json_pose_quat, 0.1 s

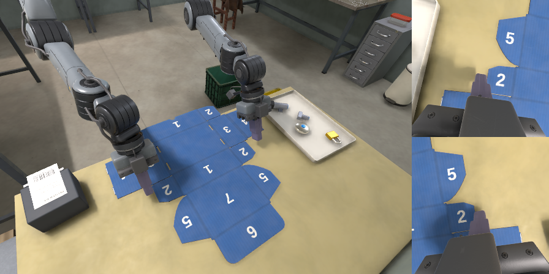R 689 -189 44, 42 0 -91, 0 -100 1, 0. L 688 178 43, 45 0 -89, 0 -100 0, 0. Base. Camera 974 -210 555, -54 36 -76, 52 86 4
{"right": {"position": [0.689, -0.189, 0.044], "rotation": [0.003, 0.976, 0.000, 0.217], "gripper": 0.000}, "left": {"position": [0.688, 0.178, 0.043], "rotation": [0.002, -0.972, 0.002, -0.233], "gripper": 0.000}, "base": [0.000, 0.000, 0.000]}

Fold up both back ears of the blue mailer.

{"right": {"position": [0.684, -0.188, 0.025], "rotation": [0.001, 0.979, 0.000, 0.203]}, "left": {"position": [0.683, 0.175, 0.025], "rotation": [0.000, -0.976, 0.002, -0.218]}}
